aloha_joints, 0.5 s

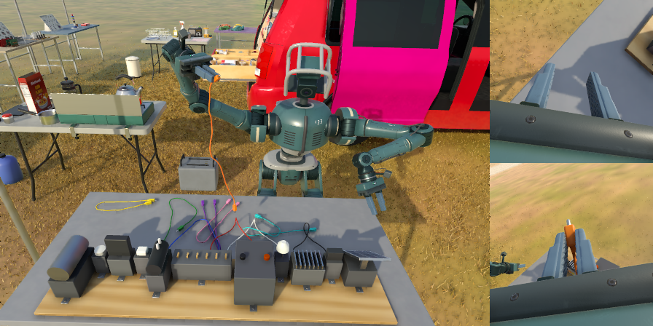R joints 140 54 -86 50 -45 79 -30, 497 -369 650, 68 70 -21, 72 -70 -1, 12. L joints 107 56 -113 130 -127 87 107, 458 270 127, 55 31 -77, 49 -87 0, 42. Torso joints 311. Base. Camera 1380 -267 894, -85 0 -52, -2 100 2
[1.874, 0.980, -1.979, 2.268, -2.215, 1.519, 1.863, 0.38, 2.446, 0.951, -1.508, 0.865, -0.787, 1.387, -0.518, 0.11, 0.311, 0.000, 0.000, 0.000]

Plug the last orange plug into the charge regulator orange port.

[1.874, 0.978, -1.979, 2.267, -2.214, 1.520, 1.864, 0.38, 2.445, 0.950, -1.508, 0.862, -0.786, 1.389, -0.520, 0.00, 0.311, -0.002, 0.020, -0.001]
